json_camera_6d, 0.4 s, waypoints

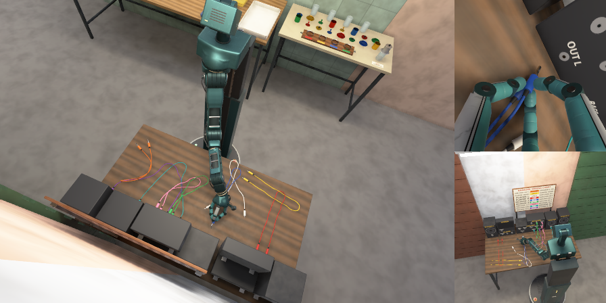R -73 375 1327, -36 92 18, -87 -26 -42, 11, tips 0 -16 152, 12 7 152, -10 6 152. Base. Camera 1374, 11 -47 -88
{"arm": {"position": [-0.073, 0.375, 1.327], "rotation": [0.338, 0.307, -0.890, -0.872, -0.255, -0.419], "gripper": 0.011, "thumb": [0.000, -0.016, 0.152], "index": [0.012, 0.007, 0.152], "middle": [-0.010, 0.006, 0.152]}, "base": [0.000, 0.000, 0.000]}

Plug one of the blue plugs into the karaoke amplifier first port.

{"arm": {"position": [-0.073, 0.372, 1.320], "rotation": [0.337, 0.309, -0.889, -0.872, -0.254, -0.419], "gripper": 0.000, "thumb": [0.000, -0.009, 0.148], "index": [0.001, 0.001, 0.146], "middle": [-0.001, 0.002, 0.146]}, "base": [0.000, 0.000, 0.000]}
